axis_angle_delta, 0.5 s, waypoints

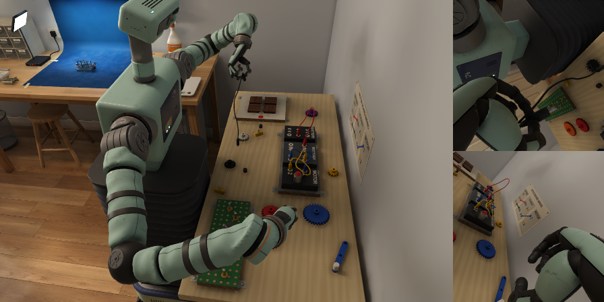R 482 -359 251, 15 26 -95, 48 82 30, 14, tips 14 21 90, 14 58 91, 5 37 63. L 308 230 339, 53 -53 -66, 82 52 24, 2, tips 16 -28 90, 17 -47 92, 5 -38 53. Base. Camera 460 -849 907, -17 75 -64, 98 17 -6

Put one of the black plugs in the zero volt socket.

right position: 0.0 0.0 0.0; rotation: -0.89 0.31 -0.34 0.1; gripper: 1.4; thumb: 0.0 -0.1 0.0; index: 0.0 0.0 0.0; middle: 0.0 0.0 0.0
left position: 1.2 1.6 -8.4; rotation: -0.58 0.33 0.75 18.8; gripper: 0.0; thumb: 0.2 -1.1 -0.5; index: 0.0 1.0 -0.6; middle: 0.0 0.0 0.0
base: 0.0 0.0 0.0
